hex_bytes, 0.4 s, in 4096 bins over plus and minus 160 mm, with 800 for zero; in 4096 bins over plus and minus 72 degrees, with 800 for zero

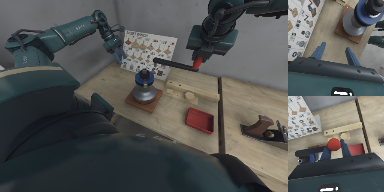R 215 182 356, 26 82 52, 90 0 -45, 29. L -130 293 554, 42 90 -11, -24 -1 -97, 65. Base. Head 41 49. Camera 496, 0 75 66, 100 0 0

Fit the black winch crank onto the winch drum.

6A062C6807F4803807FFF80080080080080080069D800800800800800
